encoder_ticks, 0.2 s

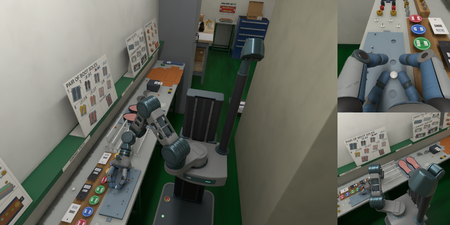R joints 37 80 39 126 -59 32 41, 332 -383 892, 83 2 -56, -37 -72 -58, 34, tips 0 -28 158, 28 0 157, 0 25 156, -24 0 156. Torso joints 578. Base. Camera 967 -11 1855, -81 -15 -56, -21 98 5
2474,2957,2494,3484,1376,2410,2517,34,0,-28,158,28,0,157,0,25,156,-24,0,156,578,0,0,2048

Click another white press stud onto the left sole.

2476,2957,2495,3483,1378,2412,2517,43,0,-28,158,28,0,158,0,34,159,-34,0,159,578,0,0,2048
